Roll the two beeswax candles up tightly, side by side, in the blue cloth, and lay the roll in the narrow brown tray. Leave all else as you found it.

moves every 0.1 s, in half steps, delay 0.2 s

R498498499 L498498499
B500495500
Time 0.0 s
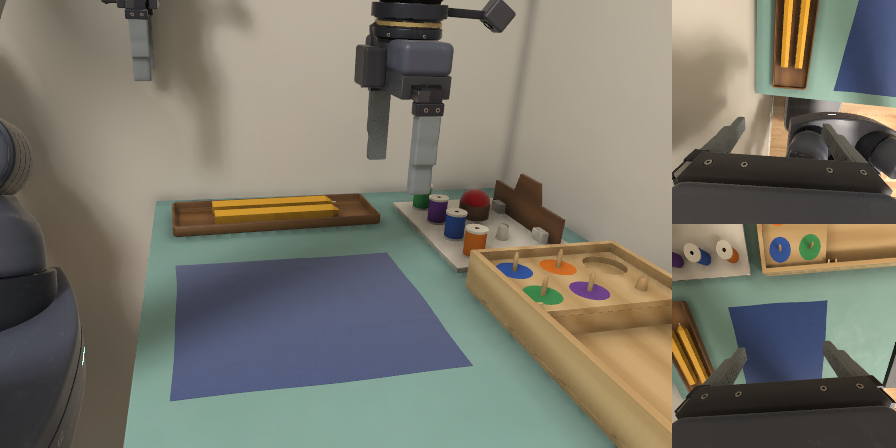C522 R517542388500600500525500403110e459478334 L436528446500600500525500403110e359474435

B500482500
B499468500
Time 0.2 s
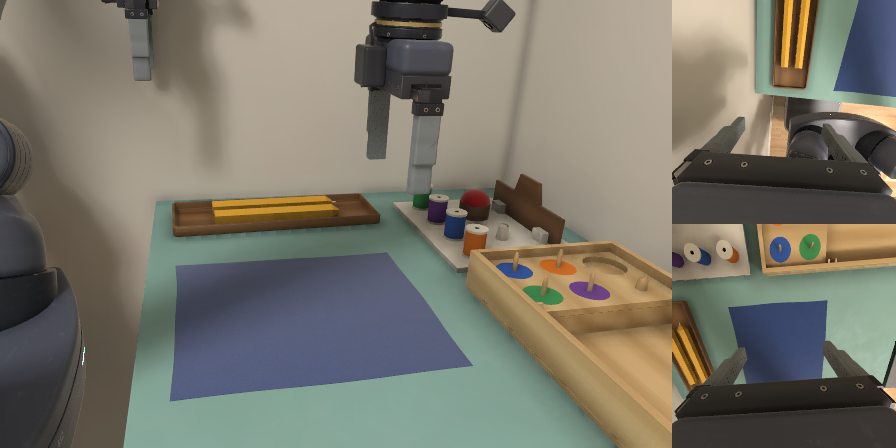C522 R516541388500600500525500403110e459478334 L436528446500600500525500403110e359474435

B499462500
B499468500
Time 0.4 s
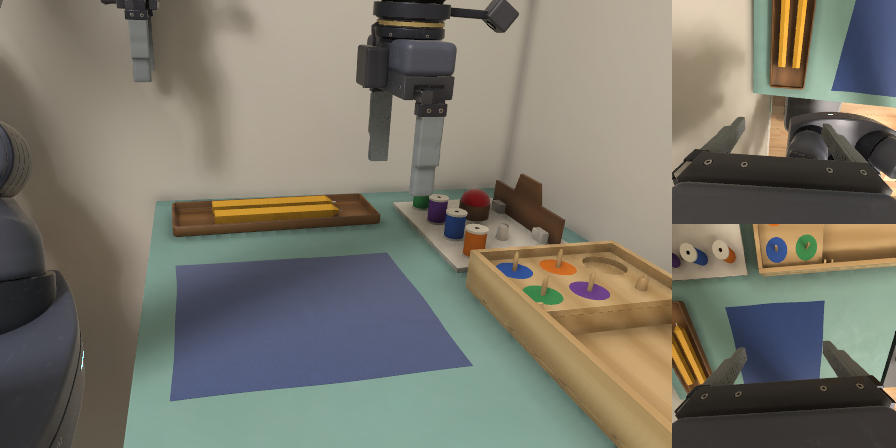C522 R517541386500600499526499403110e460478332 L437528444500600499525499403110e360474433

B500483500
R497500505
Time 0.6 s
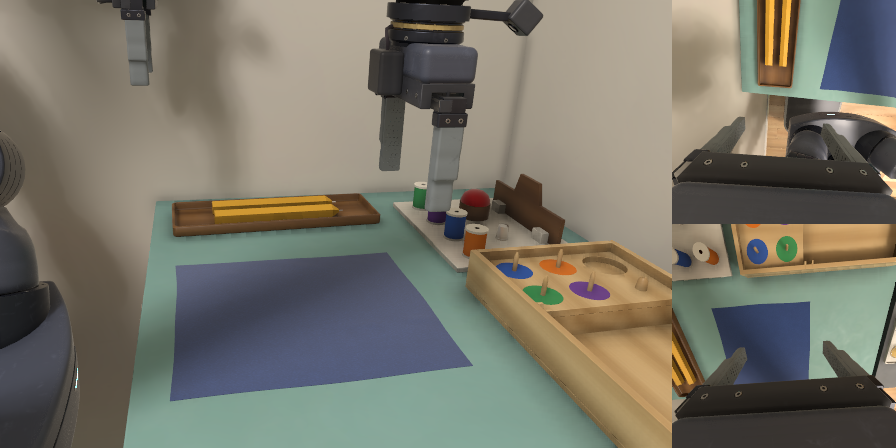C522 R520541375500600500525500403110e462478324 L439527433500600500525500403110e362474425

L496502507
hold
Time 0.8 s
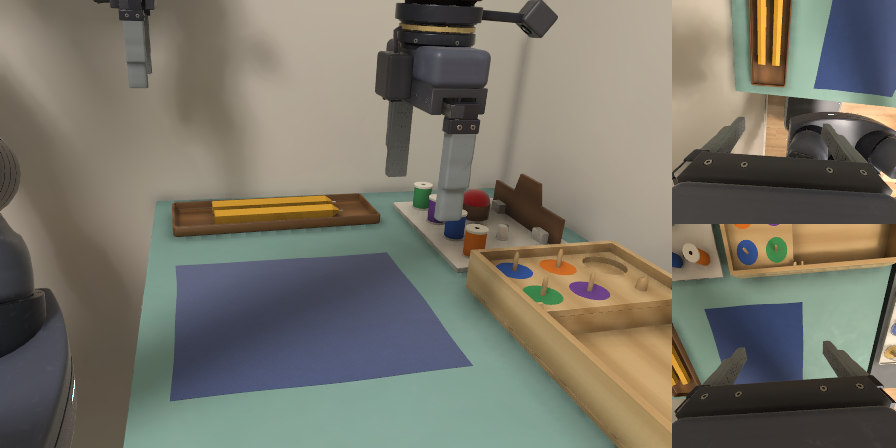C522 R520542372500600500525500403110e463478320 L440527430500600500525500403110e363474420

hold
hold
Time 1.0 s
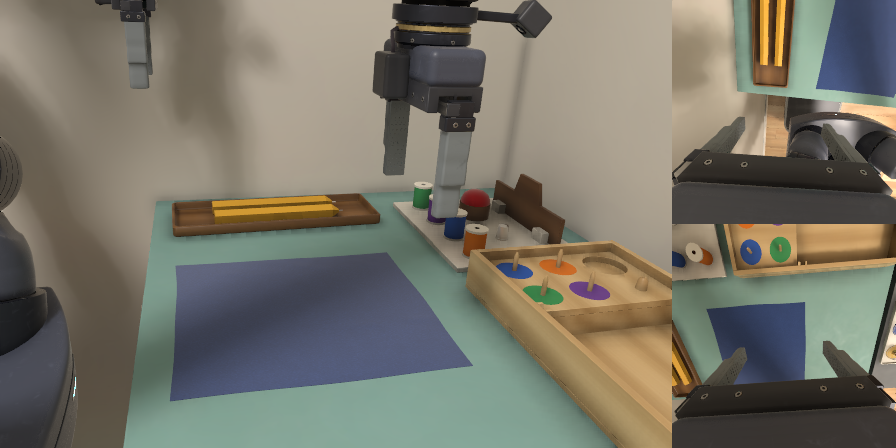C522 R520542374500600500525500403110e463478320 L440528432500600500525500403110e363474421

hold
hold
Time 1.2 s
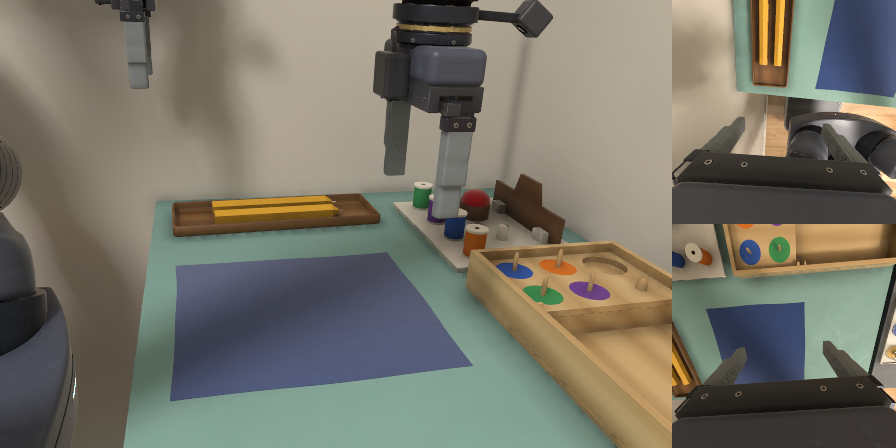C522 R520542373500600500525500403110e463478320 L440528431500600500525500403110e363474421

L509510505500500500491
L521522511500500500481
L540542523
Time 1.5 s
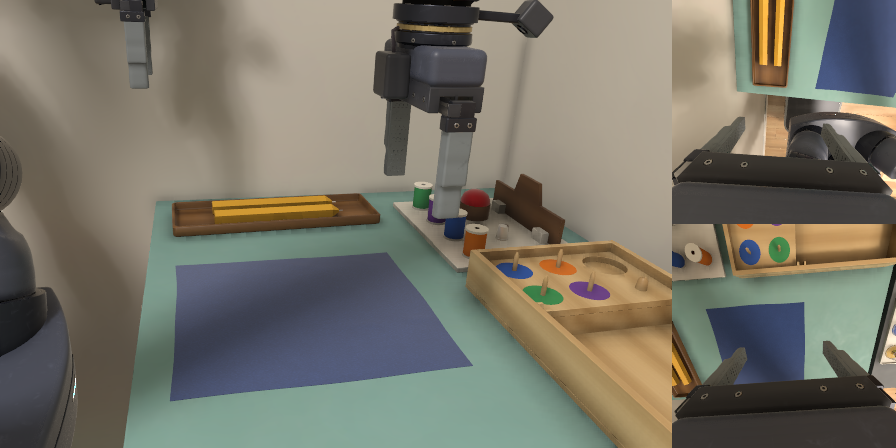C522 R520542373500600500525500403110e463478320 L440528431500600500525500403110e363474421

L556558531500498500472
L567568536
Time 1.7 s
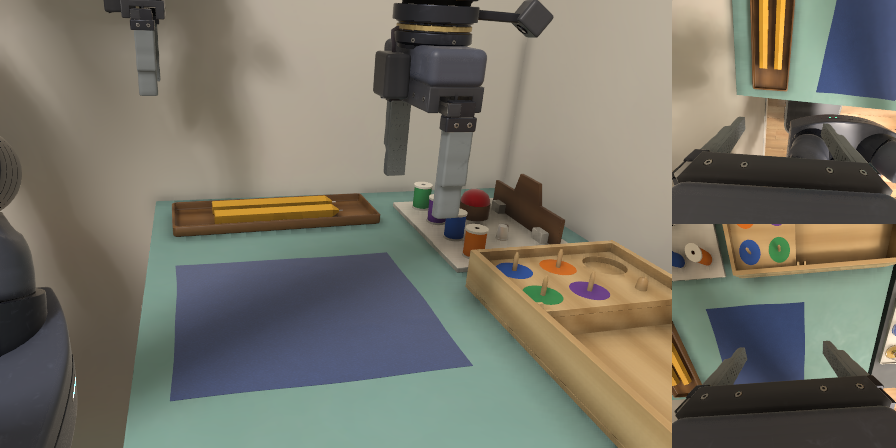C522 R520542373500600500525500403110e463478320 L443531433500600500525500403110e365474422

L570570538501500498479
L573572542
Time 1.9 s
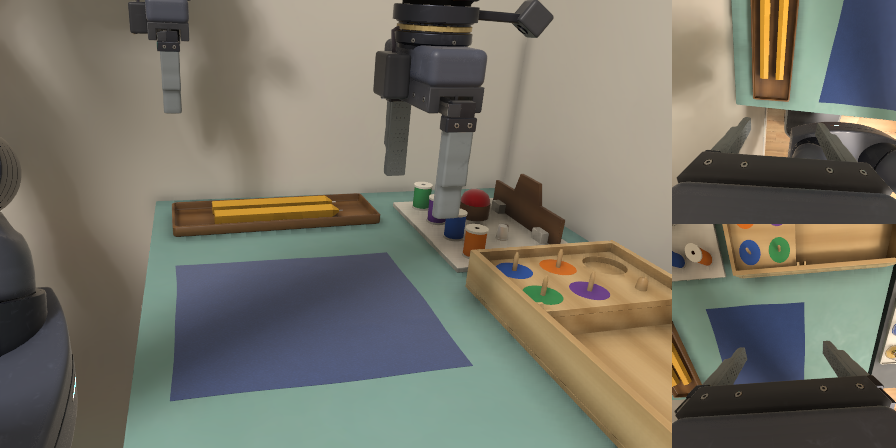C522 R520542373500600500525500403110e463478320 L450538437499600499526500403086e371472424

L571572541501498498497
L574574540
